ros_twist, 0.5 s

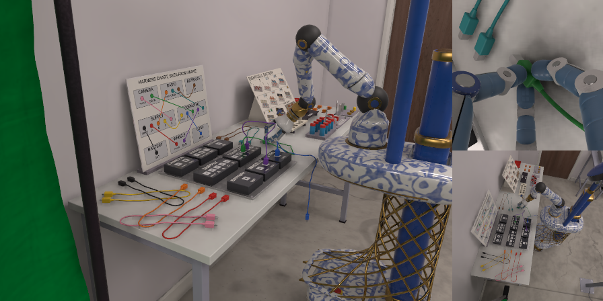R 503 -37 823, 62 23 -75, -70 -26 -66, 9, tips 0 -10 144, 13 5 146, -13 5 146. Base. Camera -192 1474 1375, 49 -80 -34, -85 -52 0

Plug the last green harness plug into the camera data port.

twist: {linear: {x: 0.000, y: 0.000, z: 0.044}, angular: {x: 0.00, y: 0.00, z: 0.00}}
gripper: {position: 0.000}
thumb: {thumb_x: 0.000, thumb_y: 0.000, thumb_z: 0.000}
index: {index_x: 0.000, index_y: 0.000, index_z: 0.000}
middle: {middle_x: 0.000, middle_y: 0.000, middle_z: 0.000}
cmd_vel: {linear: {x: 0.000, y: 0.000}, angular: {z: 0.000}}
